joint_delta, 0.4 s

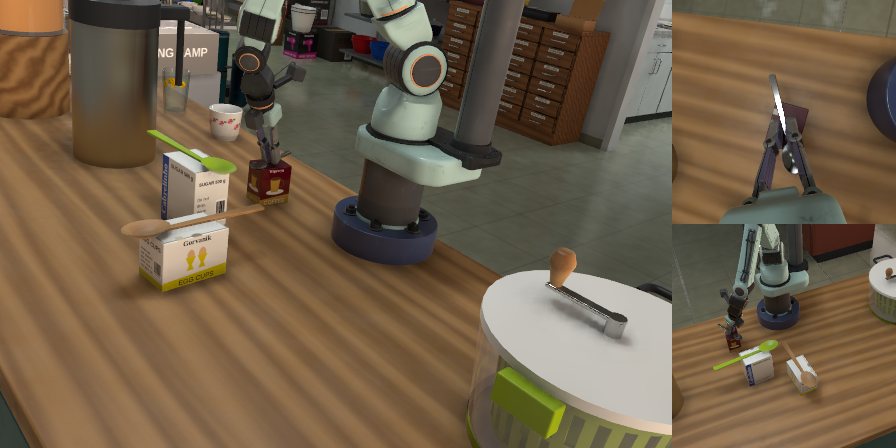R joints 22 32 -22 142 13 19 109, 89 -209 89, -40 -18 -90, -43 90 0, 5. Camera 736 658 464, -63 -66 -41, -76 64 14

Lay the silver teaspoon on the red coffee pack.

R500500500500500500500525
